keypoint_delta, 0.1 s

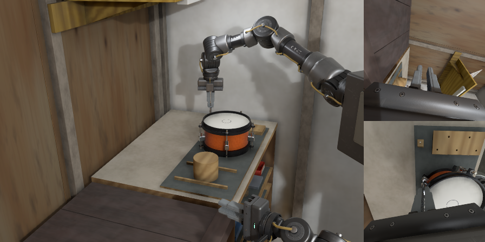R 111 646 1703, 0 100 0, 99 0 -15, 4. L 92 631 889, -78 2 63, -1 -100 1, 14. Camera 821, -1 39 92, 100 3 0

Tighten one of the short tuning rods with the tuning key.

R500501500495499501504499499 L500500500
